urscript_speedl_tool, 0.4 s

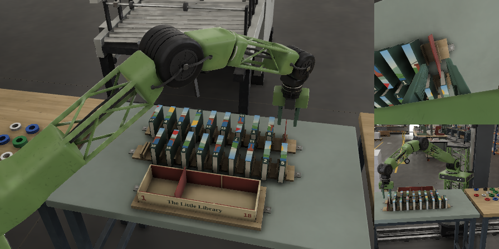R 303 830 1060, 0 100 0, 97 0 -25, 42. Base. Camera 933, -3 61 79, 100 6 0

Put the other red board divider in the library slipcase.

speedl(in_tool([0.002, 0.001, 0.051, 0.00, 0.00, 0.00]), a=5)
rq_move(168)
set_base([0.000, 0.000, 0.000])
